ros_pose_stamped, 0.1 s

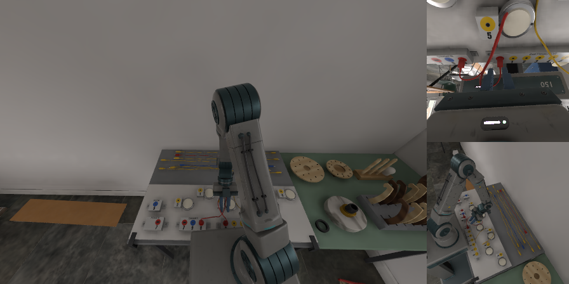R 261 73 105, -63 6 -77, -4 -100 -4, 19. Base. Camera 6 144 785, 72 -5 -69, -7 -100 0
pose: {position: {x: 0.2610, y: 0.0731, z: 0.1050}, orientation: {x: -0.941, y: 0.013, z: 0.337, w: 0.027}}
gripper: {position: 0.0193}
base: {forward: 0.0000, left: 0.0000, turn_left: 0.000}

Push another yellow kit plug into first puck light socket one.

pose: {position: {x: 0.2770, y: 0.0883, z: 0.1310}, orientation: {x: -0.954, y: -0.040, z: 0.293, w: 0.047}}
